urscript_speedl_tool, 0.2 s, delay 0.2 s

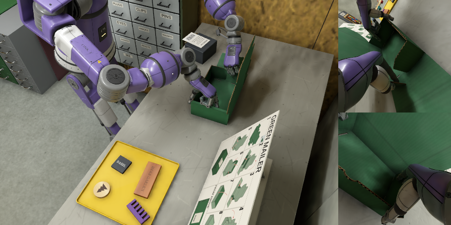R 99 864 739, -12 98 -18, 91 4 -40, 69, tips 15 -10 123, 16 106 124, 8 42 72, -11 40 67. L 250 880 934, 31 95 -9, 40 -4 92, 0, tips 2 -41 121, 18 -46 122, 7 -45 63, -10 -43 56. Base. Camera 914, -4 77 63, 100 5 0

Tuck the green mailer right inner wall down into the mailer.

speedl(in_tool([0.024, 0.008, -0.018, 0.03, 0.33, 0.01]), a=5) # right
rq_move(81) # right
set_thumb([0.000, 0.000, 0.000]) # right
set_index([0.000, 0.000, 0.000]) # right
set_middle([0.000, 0.000, 0.000]) # right
set_ring([0.000, 0.000, 0.000]) # right
speedl(in_tool([0.000, 0.000, 0.000, 0.00, 0.00, 0.00]), a=5) # left
rq_move(254) # left
set_thumb([0.000, 0.000, 0.000]) # left
set_index([0.000, 0.000, 0.000]) # left
set_middle([0.000, 0.000, 0.000]) # left
set_ring([0.000, 0.000, 0.000]) # left
set_base([0.000, 0.000, 0.00])
